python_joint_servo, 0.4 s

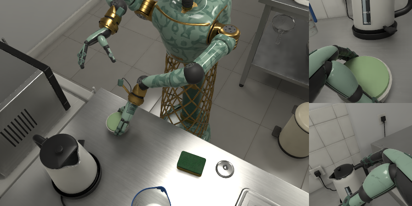R joints 152 37 59 113 69 58 -28, 481 -95 351, 65 60 -47, 69 -72 3, 81, tips 13 -10 103, 18 89 104, 3 90 105. L joints 96 -2 58 84 41 59 -24, 497 -67 24, 30 -50 -81, -86 -51 -1, 81, tips 13 11 102, 17 -94 101, 3 -92 105. Torso joints 726. Camera 878 400 988, -46 -33 -82, -53 85 -5
right.servo_j([2.657, 0.652, 1.031, 1.976, 1.204, 1.015, -0.480])
right.gripper.move(0.081)
right.move_thumb(0.013, -0.010, 0.103)
right.move_index(0.018, 0.089, 0.104)
right.move_middle(0.003, 0.090, 0.105)
left.servo_j([1.672, -0.029, 1.016, 1.464, 0.717, 1.034, -0.413])
left.gripper.move(0.081)
left.move_thumb(0.013, 0.011, 0.102)
left.move_index(0.017, -0.094, 0.101)
left.move_middle(0.003, -0.092, 0.105)
torso.move(0.726)

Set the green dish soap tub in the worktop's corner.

right.servo_j([2.661, 0.656, 1.031, 1.982, 1.205, 1.017, -0.480])
left.servo_j([1.711, -0.144, 1.068, 1.370, 0.811, 0.982, -0.529])
left.gripper.move(0.076)
left.move_thumb(0.012, -0.002, 0.105)
left.move_index(0.017, -0.083, 0.105)
left.move_middle(0.003, -0.079, 0.106)
